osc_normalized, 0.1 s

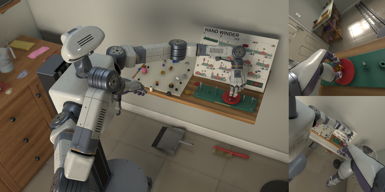R 300 -119 458, -1 0 -100, 18 98 0, 96, tips 15 -12 123, 21 106 124, 4 106 125, -13 107 122, -28 104 102. L 627 452 61, 0 -1 -100, -25 97 -1, 21, tips 16 -27 124, 25 -63 126, 6 -63 125, -10 -42 56, -22 -42 51. Base. Camera 680 -745 1186, -32 64 -70, 93 36 -9

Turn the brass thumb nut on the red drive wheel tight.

[0.000, 0.000, 0.000, 0.000, 0.000, 0.000, -1.00, 0.000, 0.000, 0.000, 0.000, 0.000, 0.000, 0.000, 0.000, 0.000, 0.000, 0.000, 0.000, 0.000, 0.000, 0.000, -0.003, 0.000, 0.001, 0.002, 0.004, -0.005, 0.38, -0.002, 0.017, 0.001, 0.001, -0.027, -0.002, 0.000, -0.014, 0.000, 0.001, 0.006, 0.014, 0.000, 0.000, 0.000, 0.000, 0.000, 0.000]
